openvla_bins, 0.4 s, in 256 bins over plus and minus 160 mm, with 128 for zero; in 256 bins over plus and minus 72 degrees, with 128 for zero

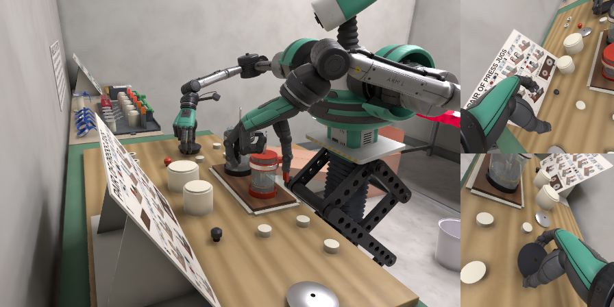R -149 -28 1233, -1 93 36, -12 36 -93, 79, tips 15 -5 124, 24 88 126, 6 89 125, -10 40 59, -21 40 54. L 57 17 630, -1 93 36, 96 12 -27, 81, tips 15 1 124, 24 -95 126, 6 -95 125, -10 -40 66, -21 -39 59. Base. Camera 466, 1 -93 -36

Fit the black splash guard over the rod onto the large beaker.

134 77 99 128 122 126 170 128 128 128 128 128 128 128 128 128 128 129 127 128 129 127 128 128 128 128 128 128 216 128 128 128 128 128 128 128 128 128 128 128 128 128 128 128 128 128 128
